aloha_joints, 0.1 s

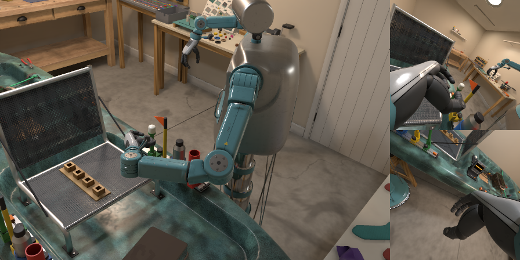R joints 71 88 -75 104 96 -68 -26, 363 -459 249, -24 -20 -95, 73 61 -31, 43, tips 15 18 125, 24 76 126, 6 76 125. L joints 2 58 0 86 136 -79 -11, 355 318 274, -39 -88 -29, -91 41 -2, 14, tips 17 -26 107, 17 -68 107, 7 -44 74. Torso joints 466. Base. Camera -17 1386 1066, 15 -82 -55, -97 -22 6
[0.036, 1.013, -0.005, 1.507, 2.367, -1.371, -0.188, 0.15, 0.017, -0.026, 0.107, 0.017, -0.068, 0.107, 0.007, -0.044, 0.074, 1.248, 1.544, -1.310, 1.815, 1.681, -1.182, -0.461, 0.44, 0.015, 0.018, 0.125, 0.024, 0.076, 0.126, 0.006, 0.076, 0.125, 0.466, 0.000, 0.000, 0.000]

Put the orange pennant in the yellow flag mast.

done
